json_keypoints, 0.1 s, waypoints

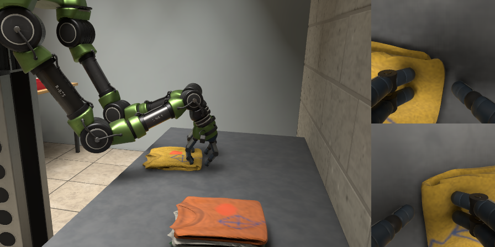R 604 -45 829, -16 5 -99, -99 5 16, 40, tips 0 -29 145, 12 28 147, -12 28 147. L 608 80 829, -16 -4 -99, 99 4 -16, 40, tips 0 29 145, 12 -28 147, -12 -28 147. Base. Camera 566 -1142 1268, -1 97 -26, 100 2 1
{"right": {"points": [623.0, -50.5, 947.2, 633.6, -46.5, 824.1, 574.6, -43.2, 833.7], "thumb": [0.0, -29.1, 145.3], "index": [11.5, 27.8, 146.7], "middle": [-11.5, 27.9, 146.6]}, "left": {"points": [626.6, 85.4, 947.3, 637.4, 81.4, 824.1, 578.4, 79.0, 833.6], "thumb": [0.0, 29.1, 145.4], "index": [11.5, -27.8, 146.7], "middle": [-11.5, -27.7, 146.6]}, "base": [0.0, 0.0, 0.000]}

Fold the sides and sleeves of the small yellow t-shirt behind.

{"right": {"points": [620.0, -50.3, 936.9, 629.4, -46.2, 814.3, 576.0, -43.2, 822.2], "thumb": [0.0, -26.1, 145.3], "index": [11.5, 24.8, 145.7], "middle": [-11.5, 24.9, 146.6]}, "left": {"points": [625.1, 84.7, 937.6, 633.3, 80.4, 814.9, 579.8, 78.2, 823.4], "thumb": [0.0, 26.1, 144.4], "index": [11.5, -24.8, 145.7], "middle": [-11.5, -24.8, 145.6]}, "base": [-0.2, 0.3, 0.001]}
